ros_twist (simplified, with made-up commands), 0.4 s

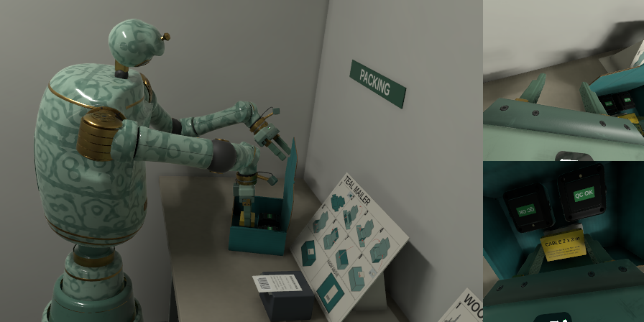R 471 117 59, 13 -1 -99, -6 -100 0, 75. L 595 364 200, 75 -30 -59, -37 -93 1, 67. Base. Camera 359 -1589 869, 4 94 -34, 100 -1 10

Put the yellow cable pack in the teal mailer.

right_twist: {linear: {x: 0.000, y: -0.001, z: -0.041}, angular: {x: 0.01, y: 0.01, z: 0.01}}
right_gripper: {position: 0.087}
left_twist: {linear: {x: 0.000, y: 0.000, z: 0.000}, angular: {x: 0.00, y: 0.00, z: 0.00}}
left_gripper: {position: 0.067}
cmd_vel: {linear: {x: 0.000, y: 0.000}, angular: {z: 0.000}}
